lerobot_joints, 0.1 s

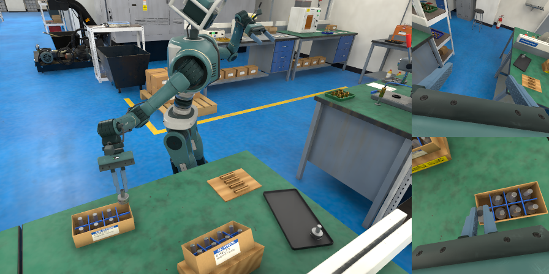R joints -47 7 102 100 -116 78 -27, -108 -673 131, 30 -50 -81, -84 -54 1, 13. L joints 60 57 -7 132 -91 88 22, 398 200 487, 68 -55 -48, -64 -76 -4, 110. Torso joints 486. Base. Camera 212 -1292 726, -7 86 -51, 99 10 4
{"right_j1.pos": -47.2, "right_j2.pos": 6.5, "right_j3.pos": 102.4, "right_j4.pos": 100.4, "right_j5.pos": -115.8, "right_j6.pos": 78.4, "right_j7.pos": -27.2, "right_grip.pos": 11, "left_j1.pos": 60.5, "left_j2.pos": 56.9, "left_j3.pos": -6.9, "left_j4.pos": 132.3, "left_j5.pos": -91.3, "left_j6.pos": 87.8, "left_j7.pos": 21.6, "left_grip.pos": 100, "t1.pos": 486.4, "forward.pos": 0.0, "left.pos": 0.0, "turn_left.pos": 0.0}

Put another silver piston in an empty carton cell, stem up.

{"right_j1.pos": -46.8, "right_j2.pos": 6.4, "right_j3.pos": 102.3, "right_j4.pos": 98.8, "right_j5.pos": -116.2, "right_j6.pos": 77.6, "right_j7.pos": -28.2, "right_grip.pos": 0, "left_j1.pos": 60.5, "left_j2.pos": 56.9, "left_j3.pos": -6.9, "left_j4.pos": 132.3, "left_j5.pos": -91.3, "left_j6.pos": 87.8, "left_j7.pos": 21.6, "left_grip.pos": 100, "t1.pos": 486.2, "forward.pos": -0.1, "left.pos": 0.0, "turn_left.pos": 0.0}
